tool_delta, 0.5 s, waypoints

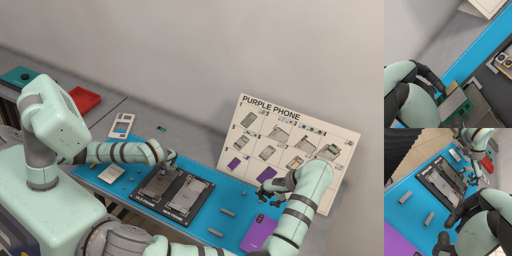R 261 883 693, 0 100 0, -85 0 53, 1, tips 15 29 91, 15 50 92, 6 36 62. L -37 1012 937, 0 100 7, -46 6 -88, 24, tips 13 -14 91, 13 -65 91, 5 -37 53. Base. Camera 1053, 3 66 75, 100 -4 0

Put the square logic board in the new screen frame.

R500500500500500500501t499500500i500500500m500500500 L601498502504499503485t500495499i500505499m500500500 B500500500
